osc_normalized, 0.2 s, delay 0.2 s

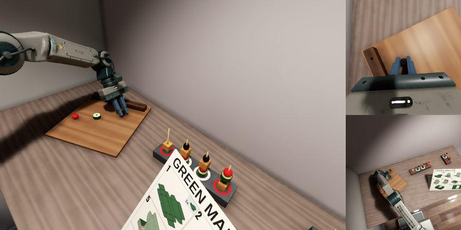R 732 112 31, 4 -50 -87, -100 -8 0, 17. Base. Camera 363 -480 547, 61 51 -61, 68 -72 8

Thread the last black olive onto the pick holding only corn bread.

[-0.009, -0.143, 0.160, 0.000, 0.000, 0.000, 0.74, 0.000, 0.000, 0.000]
